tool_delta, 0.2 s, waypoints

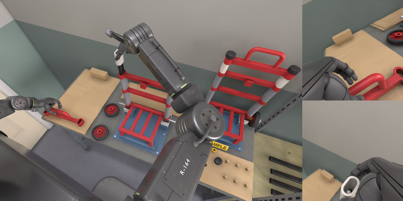R -128 427 515, -56 83 5, 16 5 99, 33, tips 13 14 104, 20 59 105, 5 62 105, -8 36 47, -18 35 43. L -533 787 471, 25 96 -14, -33 -5 -94, 29, tips 13 -18 104, 20 -60 105, 5 -60 105, -8 -34 55, -18 -33 50. Base. Camera 890, 0 83 56, 100 0 0

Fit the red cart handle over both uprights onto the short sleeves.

R470502544499501500485t501515497i499494499m500492498r500499502l501499501 L500500500500500500499t500499500i500500500m500500500r500500500l500500499 B499499500
